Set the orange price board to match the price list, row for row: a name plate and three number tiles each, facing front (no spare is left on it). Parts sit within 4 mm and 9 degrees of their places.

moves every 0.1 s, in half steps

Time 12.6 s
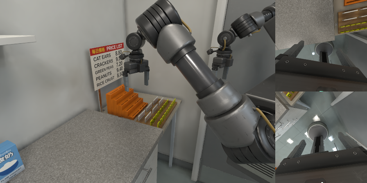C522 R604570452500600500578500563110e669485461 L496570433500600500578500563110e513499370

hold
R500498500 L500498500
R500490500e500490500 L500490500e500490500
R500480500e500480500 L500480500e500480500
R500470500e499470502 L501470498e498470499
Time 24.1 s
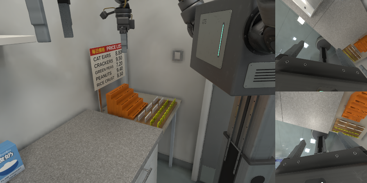C522 R484525431500600499497501600110e525422473 L456505340500600500497500600110e516434316

hold
R499502501500502500500
R496510501497504500500
R493522501493510498500
R489536502490516498500e463530528
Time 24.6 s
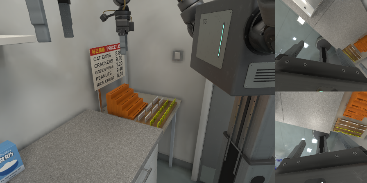C522 R483527431500600497500503600110e523424475 L456505340500600500497500600110e516434316

R483548505489522497500e453540538
R480562508486528497500e443554544
R478574512485534495500e440564553
R481586515483540494500e436578561
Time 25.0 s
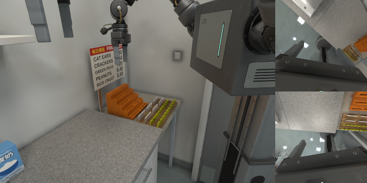C522 R479541433502599487523513596110e512434484 L456505340500600500497500600110e516434316

R482596519485546492500e438592565
R488606525483552491500e442604572
R493616534485556489500e450616579
R502624544488560490500e461624582
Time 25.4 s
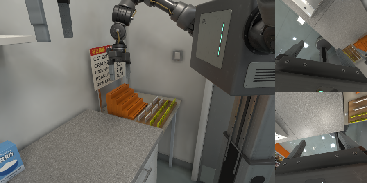C522 R476564439501597475558520579110e501455499 L456505340500600500497500600110e516434316

R513632553491566487500e474632581
R523632560495570486500e488634582
R535634571499570484500e504634581
R548632579503570486500e519630580
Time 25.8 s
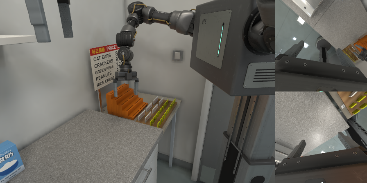C522 R482591452498596472590513541110e498482515 L456505341500600500497500600110e516434316

R560626586506568486500e532620574
R571618589510566488500e542610570
R579608593513562488500e552598566
R585594593515558489500e560586559
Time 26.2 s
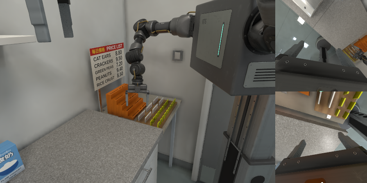C522 R497615470497598481600503497110e507505529 L456505341500600500497500600110e516434316

R588582593516554491500e563568557
R586566584517546492500e557556545
R582554577517540492500e554544538
R571540565516532494500e547534530
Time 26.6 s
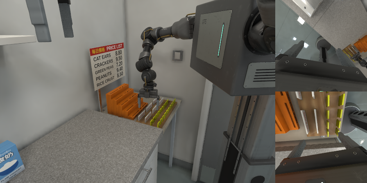C522 R513627485498600492595499468110e519518539 L456505341500600500497500600110e516434316

R558530555513526496500e540524523
R546520542511520498500e530518518
R530512527507512499500
R515506513
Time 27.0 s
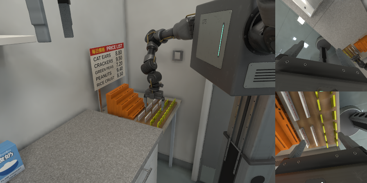C522 R524632494499600500589500454110e526522543 L456505341500600500497500600110e516434316

R504502504501502499500
hold
hold
hold
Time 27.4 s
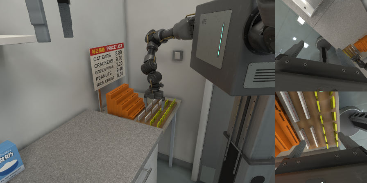C522 R524632494500600500589500454110e526522543 L456505340500600500497500600110e516434316

hold
hold
hold
R501500501
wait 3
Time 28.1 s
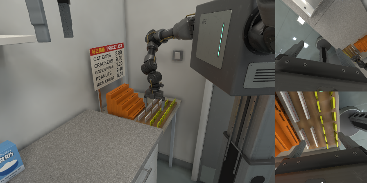C522 R524632495500600500589500454110e526522543 L456505341500600500497500600110e516434316

R499494499500500500460
R496488501500500500460e508498506
R493484501500500500460e515500511
R491486502500500500460e514500509
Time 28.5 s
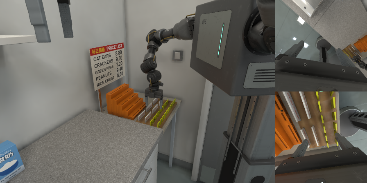C522 R523630495500600500589500454085e528522544 L456505340500600500497500600110e516434316

R481492503500500500460e500496500
R469498507500500500460e492492497
R460502507500500500461e487492495
R460504507
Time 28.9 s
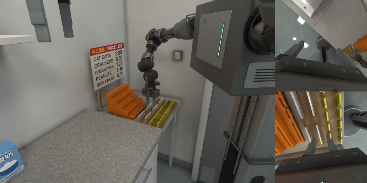C522 R517630496500600500589500454027e527521544 L456505341500600500497500600110e516434316

R459512508
R457520509
R457524509499500501500
R457528509
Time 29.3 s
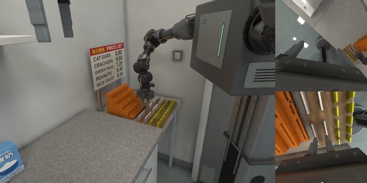C522 R508634498500600500589500454024e524522542 L456505341500600500497500600110e516434316

R463540510
R466554507
R480560505
R493556501
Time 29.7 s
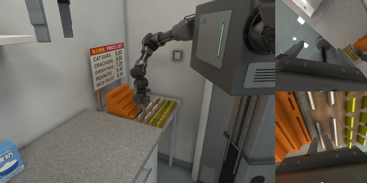C522 R502645500500600499589500454024e521527538 L456505340500600500497500600110e516434316

R500542500
R500526500
R500512500
hold
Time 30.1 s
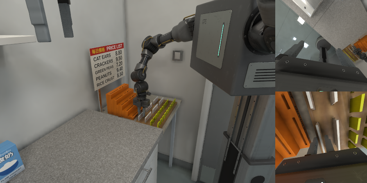C522 R502650500500600499589500454024e520531536 L456505341500600500497500600110e516434316

hold
hold
R501498501500500500476
hold
hold
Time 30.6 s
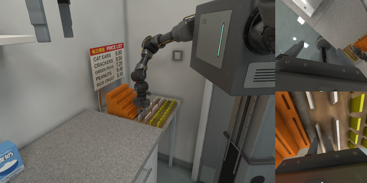C522 R502649500500600499589500454023e520531536 L456505341500600500497500600110e516434316

hold
hold
hold
R500492500
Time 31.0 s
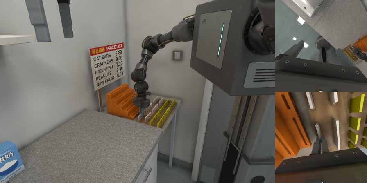C522 R502649500500600499589500454005e520531536 L456505341500600500497500600110e516434316

R500478500e496482504
R499458499
R499442499
R490432507
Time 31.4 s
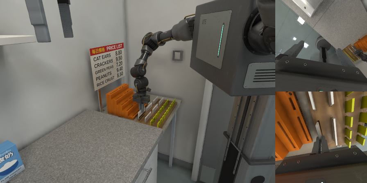C522 R502640500499600499589500454005e521526538 L456505341500600500497500600110e516434316

R472428517
R452430530
R436432540
R427438545
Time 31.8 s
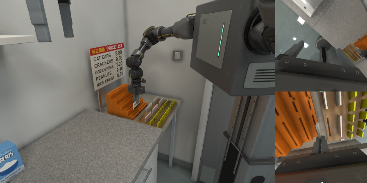C522 R492626507500600499589500454005e522517542 L456505341500600500497500600110e516434316

R423440549
R421442550
R421444550
R419446550e474468483
